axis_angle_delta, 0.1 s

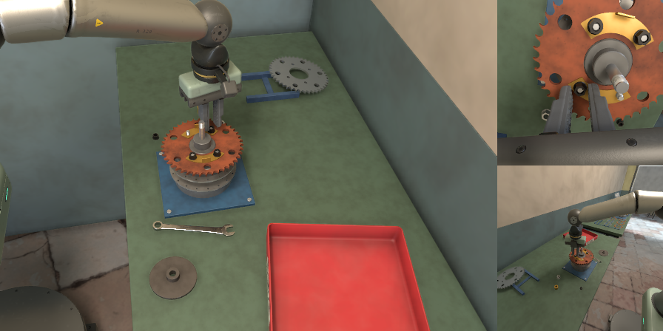R 601 54 131, 0 0 -100, -95 -30 0, 17. Camera 487 -669 777, 18 66 -73, 97 -22 4

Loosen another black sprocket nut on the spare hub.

rotation: 0.00 0.00 -1.00 27.0
